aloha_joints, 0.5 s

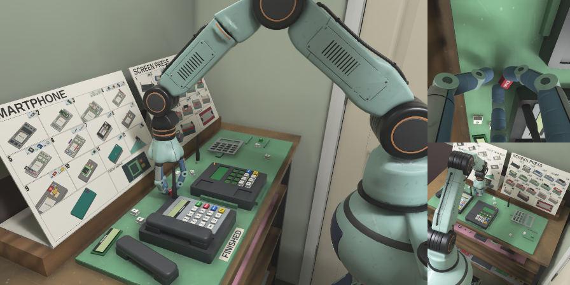R joints -6 38 92 1 46 -145, 518 65 39, -4 2 -100, -86 50 5, 17, tips 0 -16 145, 14 7 146, -15 8 146. Torso joints 282. Base. Camera 159 755 526, 29 -86 -41, -95 -32 2
[-0.106, 0.657, 1.602, 0.022, 0.795, -2.524, 0.12, 0.000, -0.016, 0.145, 0.014, 0.007, 0.146, -0.015, 0.008, 0.146, 0.282, 0.000, 0.000, 0.000]

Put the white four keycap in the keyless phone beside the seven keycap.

[-0.080, 0.657, 1.632, 0.048, 0.751, -2.174, 0.09, 0.000, -0.016, 0.145, 0.011, 0.007, 0.145, -0.012, 0.007, 0.145, 0.282, 0.000, 0.000, 0.000]
